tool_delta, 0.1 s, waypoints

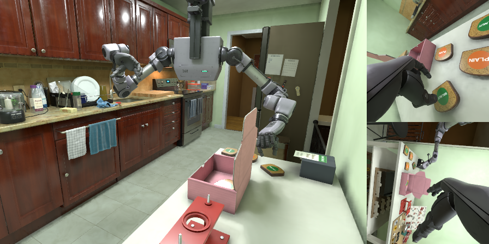R -257 19 922, 5 53 -85, 100 0 6, 96, tips 15 -12 123, 26 105 124, 5 106 125, -16 106 122, -40 102 103. L 368 325 794, 7 94 -33, 94 5 33, 27, tips 15 -18 125, 23 -76 126, 5 -44 75, -11 -40 66, -27 -37 60. Base. Camera 404, 0 24 97, 100 -2 0

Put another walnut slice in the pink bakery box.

R500500500500499500500r500500500 L493505508498500495509t500508500i501493500m500500500r500500500l500500500 B500500500
